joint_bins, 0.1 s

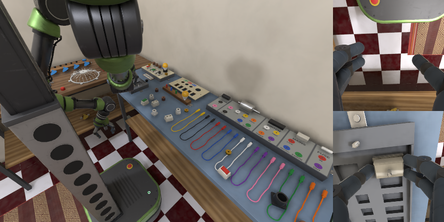R joints -67 39 57 -36 -82 -110, 394 339 843, -3 0 -100, -100 4 3, 40, tips 0 -29 146, 12 28 147, -12 29 146. L joints 0 -41 104 -4 -103 -6, 93 231 625, 0 0 -100, -99 12 0, 69, tips 0 44 145, 12 -42 147, -12 -42 147. Torso joints 600. Base. Camera -44 -555 1413, 50 57 -65, 75 -66 0

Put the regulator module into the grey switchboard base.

128 128 128 128 128 128 116 128 122 128 128 136 128 128 136 128 128 128 128 128 128 128 142 128 128 128 128 128 128 128 128 128 128 128 128 128
